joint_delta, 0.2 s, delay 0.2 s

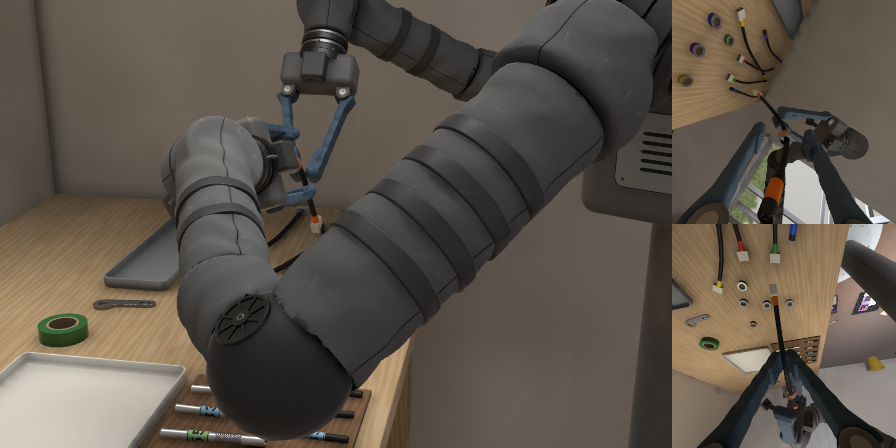R joints 58 15 -44 86 -139 122 83, 524 28 976, -22 54 -81, -92 -39 -1, 6. L joints 24 53 -34 119 115 -43 75, 497 87 1001, 33 -91 -24, 40 -10 91, 58. Camera -199 946 1295, 56 -76 -32, -81 -59 -1

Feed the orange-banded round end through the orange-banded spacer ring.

R487564506500530500445494 L442584573521609473441500
